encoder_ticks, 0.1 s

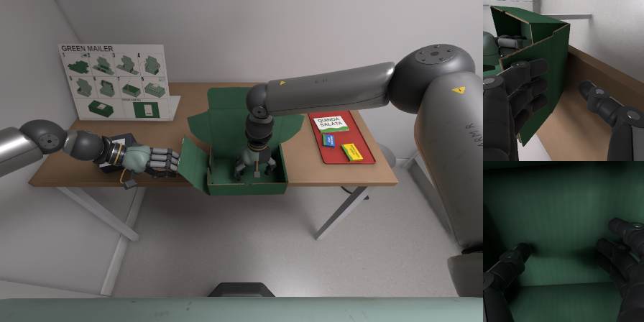R joints 98 13 -116 91 -65 6 76, 534 -45 819, 4 1 -100, -3 100 1, 73, tips 0 -46 144, 23 56 145, 0 44 146, -23 46 146. L joints 66 73 -80 108 -43 28 43, 490 211 892, 11 -78 -62, -1 62 -78, 33, tips 0 26 145, 23 -25 146, 0 -25 147, -23 -25 146. Torso joints 687. Base. Head 0 52. Camera 126 2 1407, 61 0 -79, 0 -100 0
3164,2199,733,3080,1305,2113,2908,73,0,-46,144,23,56,145,0,44,146,-23,46,146,2800,2883,1133,3281,1555,2363,2539,33,0,26,145,23,-25,146,0,-25,147,-23,-25,146,687,0,0,2048,2046,2640

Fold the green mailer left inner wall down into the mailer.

3153,2197,723,3075,1311,2101,2907,78,0,-48,145,23,50,146,0,47,146,-23,47,146,2803,2880,1135,3283,1554,2361,2544,33,0,26,145,23,-26,146,0,-25,147,-23,-25,146,686,0,0,2048,2046,2641
